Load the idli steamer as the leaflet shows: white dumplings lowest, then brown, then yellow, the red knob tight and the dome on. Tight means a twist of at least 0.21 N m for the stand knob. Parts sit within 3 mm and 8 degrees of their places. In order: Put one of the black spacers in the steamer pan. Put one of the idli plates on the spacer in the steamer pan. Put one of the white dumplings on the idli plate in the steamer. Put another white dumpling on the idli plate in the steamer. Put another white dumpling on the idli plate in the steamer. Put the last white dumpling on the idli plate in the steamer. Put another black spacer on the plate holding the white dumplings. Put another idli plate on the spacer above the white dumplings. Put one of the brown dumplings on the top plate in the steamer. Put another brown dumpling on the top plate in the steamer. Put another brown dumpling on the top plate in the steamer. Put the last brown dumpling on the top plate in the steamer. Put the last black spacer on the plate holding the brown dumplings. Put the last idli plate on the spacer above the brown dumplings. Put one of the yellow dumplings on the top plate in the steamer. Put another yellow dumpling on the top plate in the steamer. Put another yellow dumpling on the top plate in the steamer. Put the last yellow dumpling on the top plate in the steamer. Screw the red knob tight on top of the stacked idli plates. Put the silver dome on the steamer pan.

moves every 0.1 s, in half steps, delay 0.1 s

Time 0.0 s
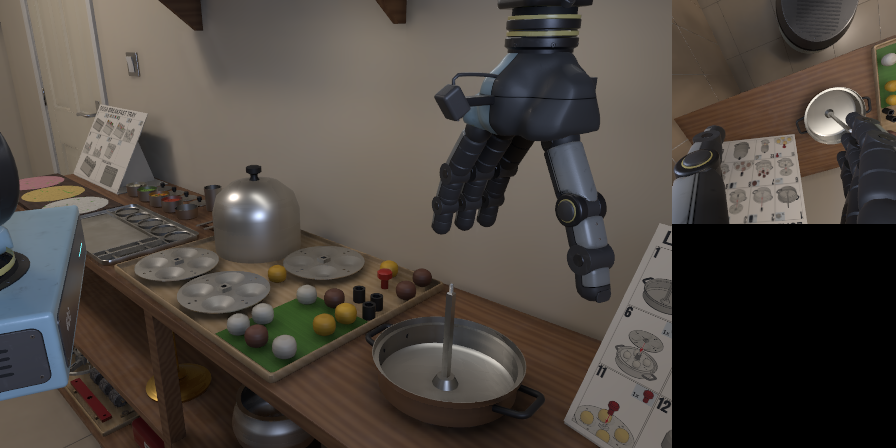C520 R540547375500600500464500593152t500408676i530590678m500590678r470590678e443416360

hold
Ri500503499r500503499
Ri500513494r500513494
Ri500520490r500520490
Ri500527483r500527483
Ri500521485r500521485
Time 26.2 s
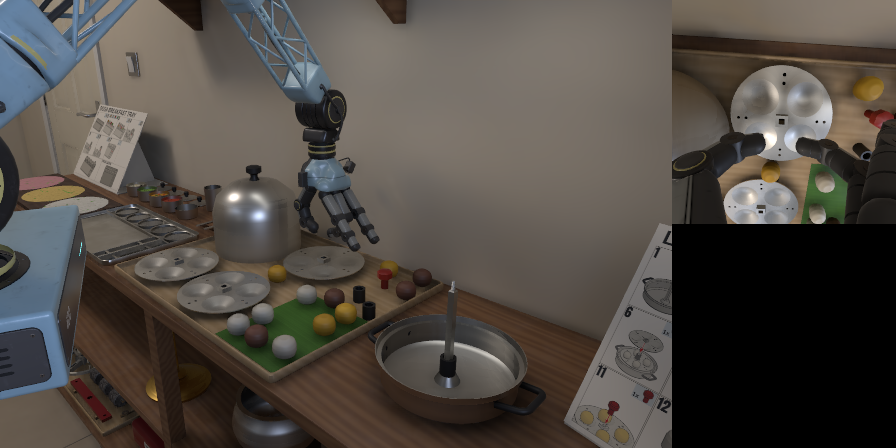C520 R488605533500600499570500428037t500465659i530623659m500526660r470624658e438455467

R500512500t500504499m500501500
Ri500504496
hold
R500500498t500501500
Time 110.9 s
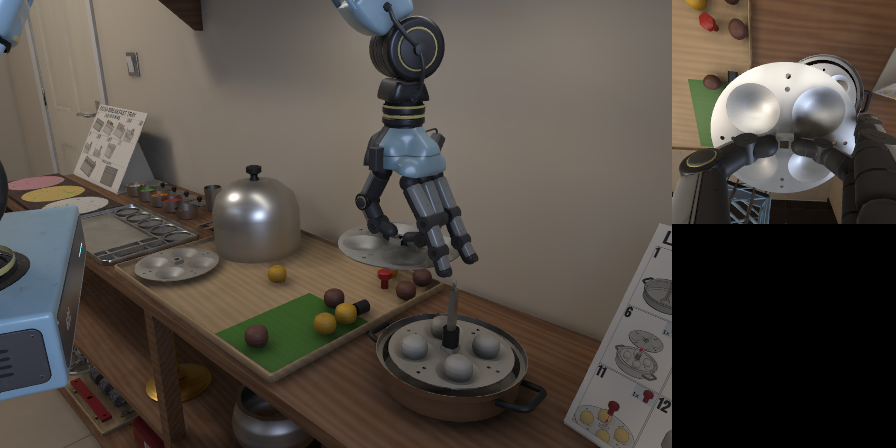C520 R522573439500600500570501428015t500481657i530603673m500519659r470601674e443422417

R571508451
R553516463
R530520479
R512518491
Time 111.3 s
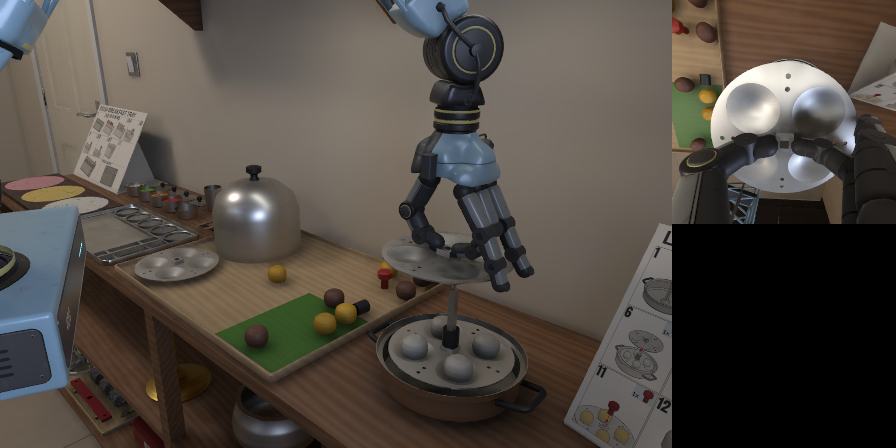C520 R536574429499600500570501429015t500481657i530603673m500519659r470601674e453426415

R501512498
hold
R500498500
hold
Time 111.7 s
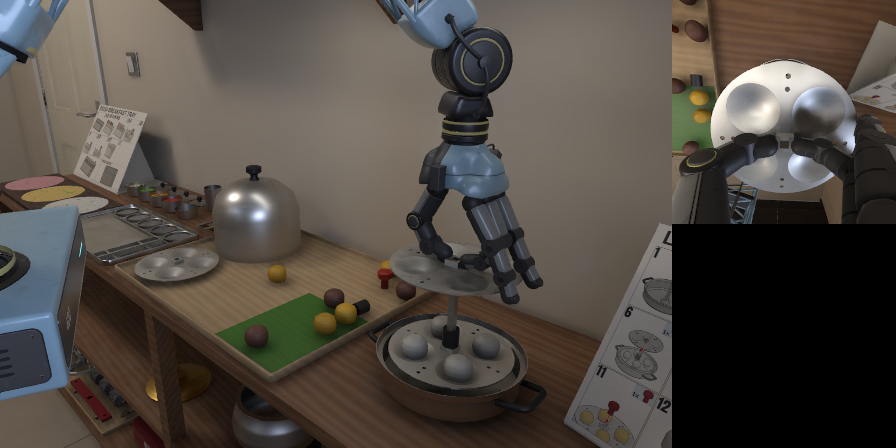C520 R538577428499600500570500429015t500481657i530603673m500519659r470601674e455428416

hold
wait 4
R500502500
R500508502
R500520502500498500500
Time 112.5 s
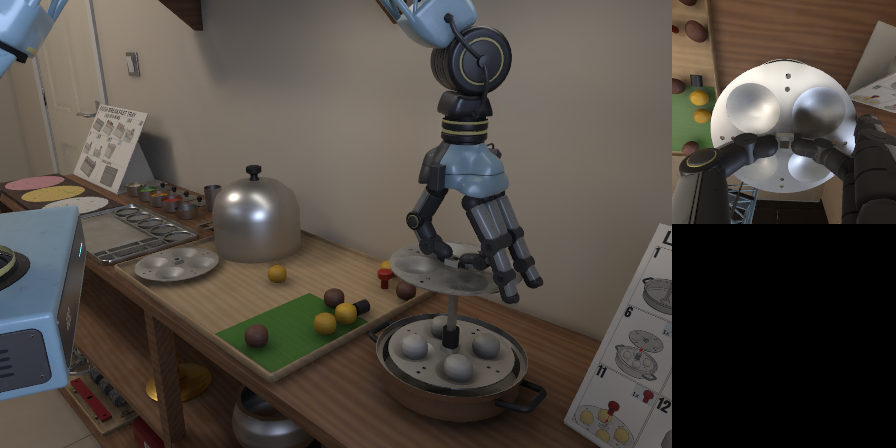C520 R538577428500600500570500429015t500481657i530603673m500519659r470601674e455428416

R502532500
R500538498
R500540498
R500548500
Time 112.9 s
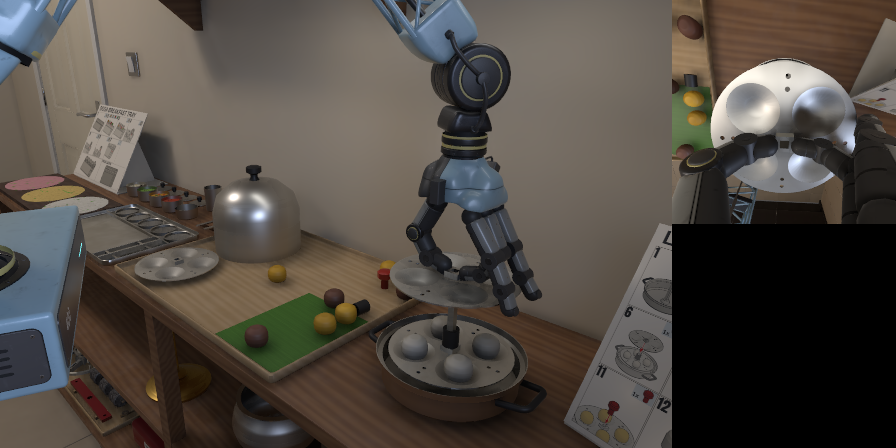C520 R538582428500600500571500429015t500481657i530603673m500519659r470601674e458430417

R500560500
R500566500
R500558500
R498540500
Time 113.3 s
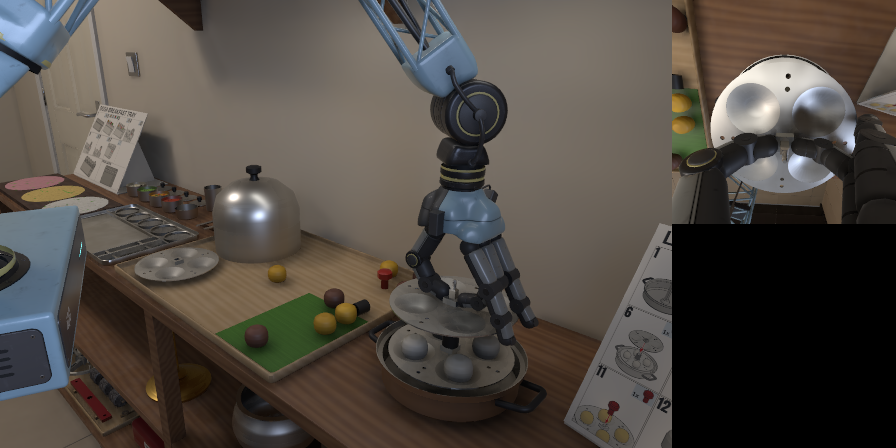C520 R538594428499600500571500429015t500481657i530603673m500519659r470601674e465436419

R500526500
R498510500502498500500
hold
hold
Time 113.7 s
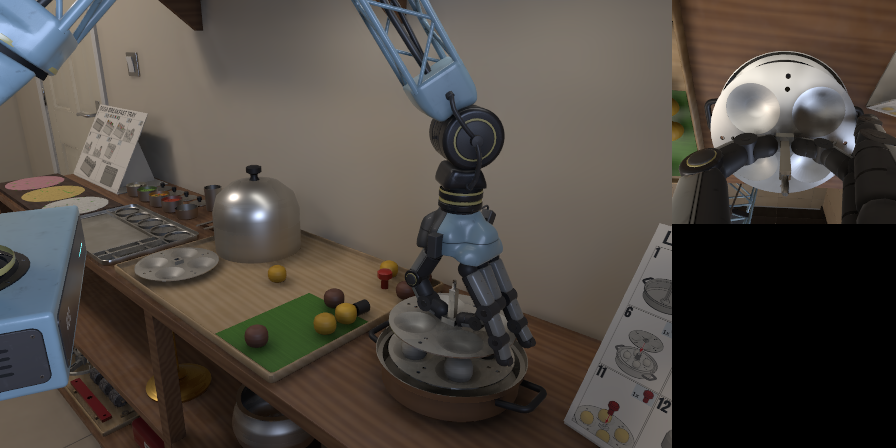C520 R538600428500600500571501430015t500481657i530603673m500519659r470601674e468439420

hold
R500500500t500510494i500503499m500484492r500499501
R500498500t500504498i500501499m500494498r500499500
Rt500499500i500499500m500499500r500499500
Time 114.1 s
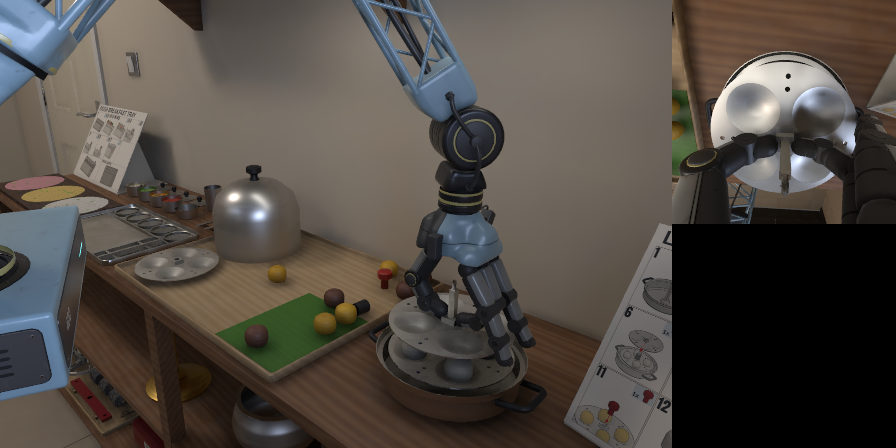C520 R538600428500600500571501430015t500481657i530604673m500519659r470601674e468439420

Ri500499500m500500499
Rt500499500m500500499
R500498500t500499500i500502499m500501499
R500488500t500496500i500504498m500503500r500502499
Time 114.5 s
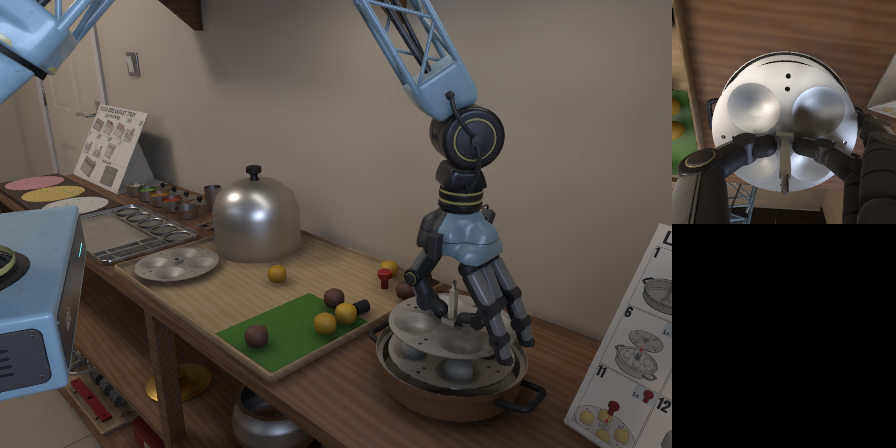C520 R538600428500600501571501430018t500479657i530603673m500521660r470601674e468439420

R500474500t500491500i500509495m500507500r500510495
R500458498t500489501i500513491m500509500r500516490
R500448498t500492500i500512491m500506500r500513491
R498456500t500496500i500509493r500506495
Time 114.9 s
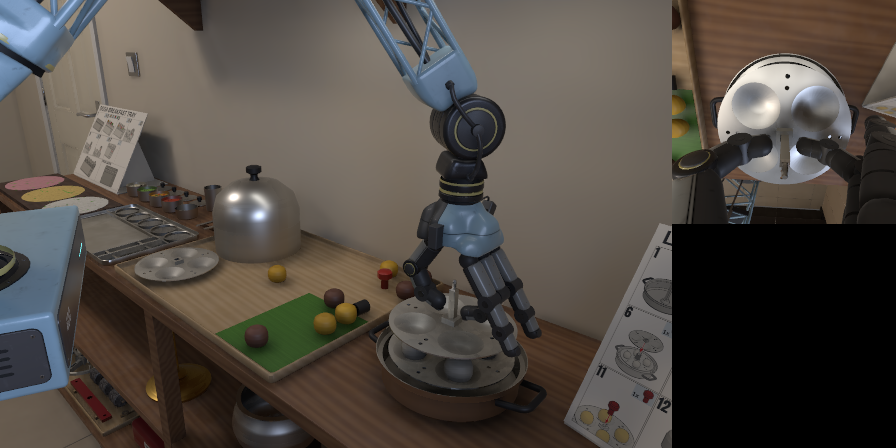C520 R538595428500600501571501430031t500472658i530612667m500527660r470612668e466436419

R500470502i500507494r500505496
R500488500i500505495r500505496
Ri500503497
Ri500504496r500505496
